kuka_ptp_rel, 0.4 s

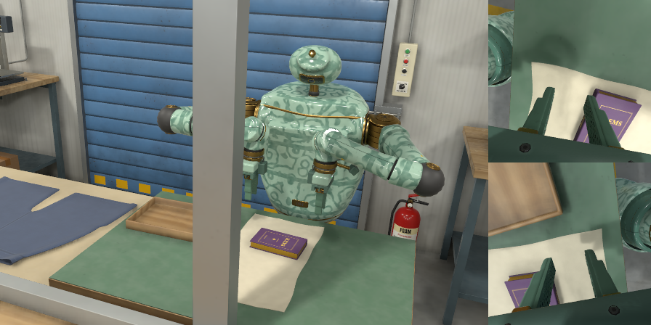R joints 105 37 -89 131 -121 111 148, 359 -118 106, -1 -1 -100, -100 1 1, 39. L joints 90 33 -74 130 -138 130 138, 366 108 105, 2 -1 -100, 100 0 2, 38. Torso joints 269. Base. Camera 1675 327 745, -88 -32 -36, -35 94 4

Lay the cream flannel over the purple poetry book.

R: PTP_REL {A1 -0.01, A2 -0.25, A3 -0.02, A4 -0.19, A5 -0.04, A6 0.01, A7 0.05}
L: PTP_REL {A1 -0.06, A2 0.92, A3 0.40, A4 1.21, A5 0.31, A6 0.22, A7 0.18}
